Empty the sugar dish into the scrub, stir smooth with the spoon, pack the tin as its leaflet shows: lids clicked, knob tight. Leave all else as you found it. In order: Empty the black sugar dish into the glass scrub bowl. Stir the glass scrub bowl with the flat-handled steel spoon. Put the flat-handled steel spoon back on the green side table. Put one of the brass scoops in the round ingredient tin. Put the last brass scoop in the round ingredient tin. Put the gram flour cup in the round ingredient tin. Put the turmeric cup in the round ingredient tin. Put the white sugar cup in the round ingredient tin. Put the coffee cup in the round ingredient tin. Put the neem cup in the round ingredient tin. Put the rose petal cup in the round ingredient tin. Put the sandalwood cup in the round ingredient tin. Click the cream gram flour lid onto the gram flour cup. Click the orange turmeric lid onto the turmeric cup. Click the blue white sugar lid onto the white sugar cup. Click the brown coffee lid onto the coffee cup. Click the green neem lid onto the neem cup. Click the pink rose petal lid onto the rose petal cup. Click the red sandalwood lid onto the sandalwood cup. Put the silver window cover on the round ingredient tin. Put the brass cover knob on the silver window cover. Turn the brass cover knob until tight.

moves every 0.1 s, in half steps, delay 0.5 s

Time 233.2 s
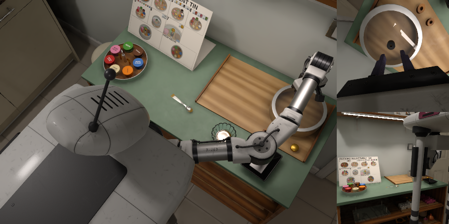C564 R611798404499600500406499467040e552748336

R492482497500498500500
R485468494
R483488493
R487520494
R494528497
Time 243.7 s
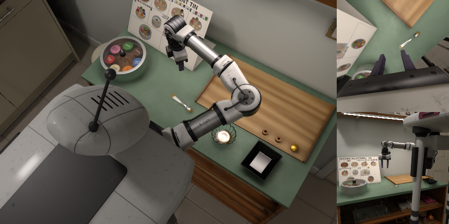C564 R492784442500600500526500403043e543736372

R597500436500510500500
R597500436498510498500
R595500436498512498500e489482411
R593500435500512500500e485480415
R593498433500510500500
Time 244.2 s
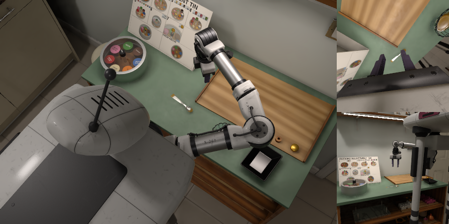C564 R518784426500600500516500401043e550739346

R593500433500510500500
R593502431498510500500
R592502431498512500500
R592502431500512500500
R592506431500510498500
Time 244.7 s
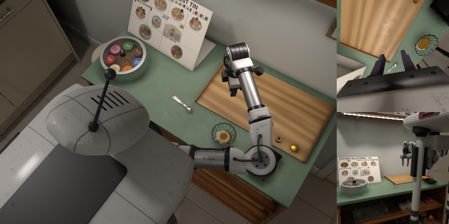C564 R543784409500600500506500400043e549738322

R590512429498510498500
R588520430498510500500
R587530432500510500500
R585538434500510500500
R580552439500510498500
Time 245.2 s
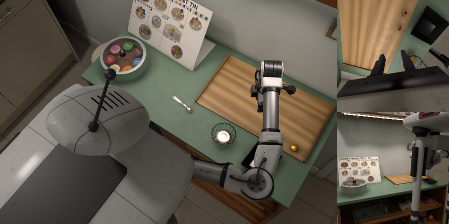C564 R567784391499600500496500400043e545741306

R571566446500508498500
R559584456498506500500
R546594467498506500500
R527598480500504498500
R514588490
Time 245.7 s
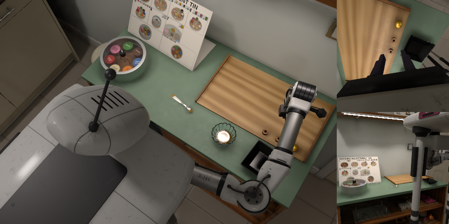C564 R590792372499600500487500401043e542745298

R507554497
R502520498
hold
hold
R500514498
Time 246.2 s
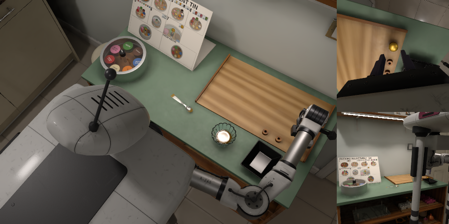C564 R602815363500600500482500402043e542756296

R500528498
R500536498
R500532498
R500520500
hold
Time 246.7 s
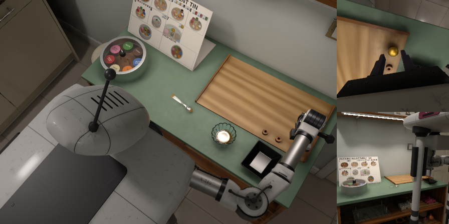C564 R602819362500600500482500402043e541759296

hold
R498500500500500500476
hold
R500500500
hold
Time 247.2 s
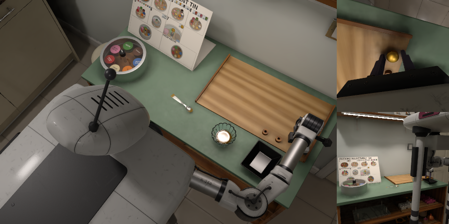C564 R603826362500600500482500402043e541763296

hold
hold
R498494502
R487468508500496500500
R473440516500490500500e499476494
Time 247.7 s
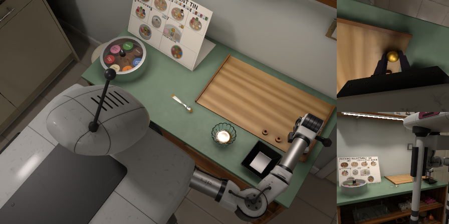C564 R602826362500600500482500402031e541763296

R446434532500482500500e497472491
R424444549500474502500e497478493
R410456559500468502500
R406466560500466502500
R404474560500464500500
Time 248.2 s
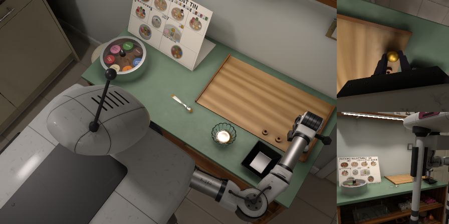C564 R601822363500600500484500401031e541761295

R403478562500464500500
R403480562500466502500
R403482562500466502500
R403484562502466502500
R403486562502464500500e519500545
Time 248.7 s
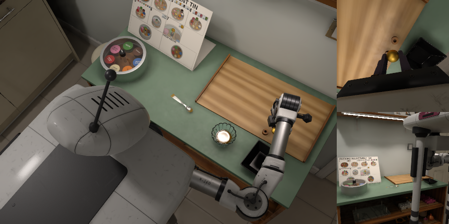C564 R580810377500600500510500400031e541755295

R403488562500464500500e522498556
R401490562500466502500e522496568
R401490562500466502500e521496576
R403490562500464500500
R403490562500464500500
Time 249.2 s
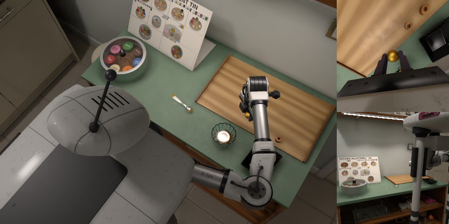C564 R555805393500600500540500409031e545752302

R403492562502466502500
R403492562502466502500
R403492562500466500500
R403494562500464500500
R403494562500464500500
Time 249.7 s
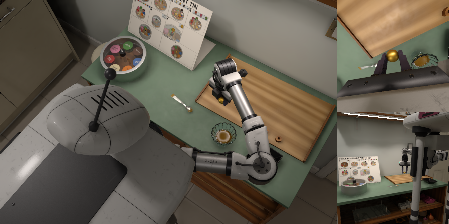C564 R529803410501600499568499426031e550751320

R403494562500466500500
R403494562502466500500
R403494562502464500500
R403494562500464500500
R403494562500466502500
